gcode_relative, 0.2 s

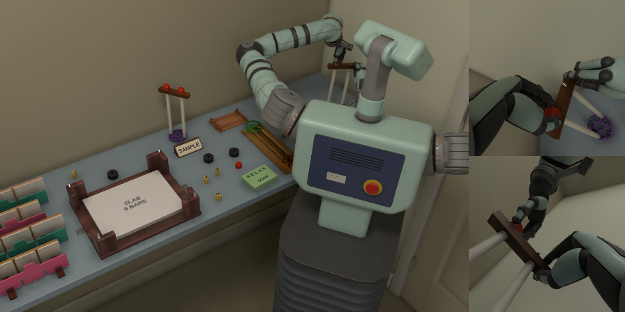R 616 123 198, 90 45 0, 0 0 100, 2, tips 13 28 104, 13 47 106, 5 38 53. L 585 186 221, 0 0 -100, -99 13 0, 15, tips 13 -25 104, 20 -52 105, 6 -54 106. Base. Camera -1104 -79 1221, 70 28 -66, 37 -93 0

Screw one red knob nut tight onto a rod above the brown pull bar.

T1 G91 G1 X0.0 Y0.0 Z0.0 A0.0 B0.0 C0.0 S0.0
T2 G91 G1 X0.0 Y0.3 Z-0.1 A-0.1 B0.1 C5.5 S16.1
T2 M100 (thumb) 1.0 5.2 0.8
T2 M100 (index) -0.1 -3.2 0.5
T2 M100 (middle) 0.0 -4.1 1.0
